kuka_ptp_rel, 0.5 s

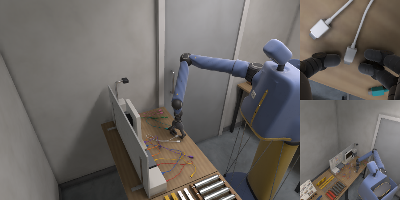R joints 94 36 -128 108 -57 -7 -154, 660 -229 4, -2 -2 -100, 68 -73 0, 38, tips 0 -29 159, 15 35 160, -15 27 160. Torso joints 798. Base. Camera 974 1208 1389, -4 -83 -56, -100 7 -3

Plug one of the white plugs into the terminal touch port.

PTP_REL {A1 5.46, A2 -2.22, A3 0.76, A4 0.84, A5 -5.05, A6 6.64, A7 -1.62}
GRIP(34.7)
SET_index({index_x 0.0, index_y -7.6, index_z 0.0})
SET_torso({t1 -2.4})
